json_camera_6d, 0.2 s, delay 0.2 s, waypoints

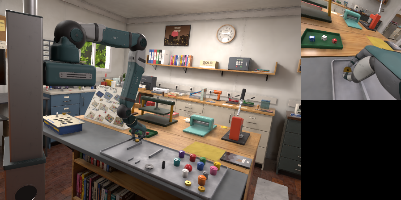R -76 230 1175, -20 85 48, 94 3 35, 11, tips 15 28 124, 15 64 125, 7 43 74. Base. Camera 452, 9 -98 -16
{"arm": {"position": [-0.076, 0.230, 1.175], "rotation": [-0.281, -0.521, 0.806, 0.938, 0.028, 0.345], "gripper": 0.011, "thumb": [0.015, 0.028, 0.124], "index": [0.015, 0.064, 0.125], "middle": [0.007, 0.043, 0.074]}, "base": [0.000, 0.000, 0.000]}

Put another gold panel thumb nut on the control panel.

{"arm": {"position": [-0.076, 0.236, 1.175], "rotation": [-0.282, -0.521, 0.806, 0.938, 0.027, 0.346], "gripper": 0.000, "thumb": [0.017, 0.042, 0.120], "index": [0.018, 0.049, 0.121], "middle": [0.007, 0.043, 0.071]}, "base": [0.000, 0.000, 0.000]}
